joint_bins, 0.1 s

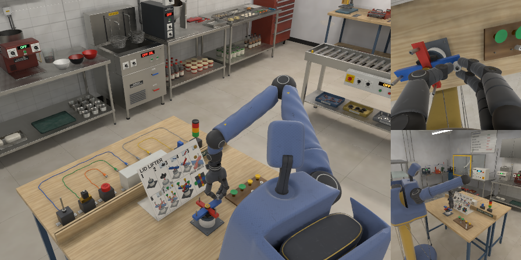R joints 115 29 -116 131 -70 11 -78, 549 -108 147, -4 -7 -100, -8 -99 7, 5, tips 0 -16 176, 15 13 177, -15 10 178. Torso joints 729. Base. Camera -508 672 1372, 72 -44 -53, -53 -85 -1

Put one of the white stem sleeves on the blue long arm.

127 128 128 128 128 127 128 0 128 128 128 128 128 128 128 128 128 128 128 128 128
